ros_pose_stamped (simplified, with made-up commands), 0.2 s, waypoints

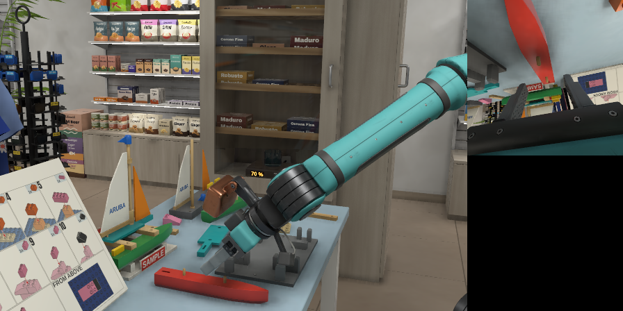R 650 211 833, 70 -12 -71, 17 99 0, 62. Base. Camera 432 1148 1258, 19 -96 -21, -98 -19 1
pose: {position: {x: 0.6500, y: 0.2107, z: 0.8332}, orientation: {x: 0.079, y: 0.921, z: -0.033, w: 0.381}}
gripper: {position: 0.0624}
base: {forward: 0.0000, left: 0.0000, turn_left: 0.000}

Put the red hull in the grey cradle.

pose: {position: {x: 0.6587, y: 0.2084, z: 0.8136}, orientation: {x: 0.079, y: 0.921, z: -0.033, w: 0.380}}
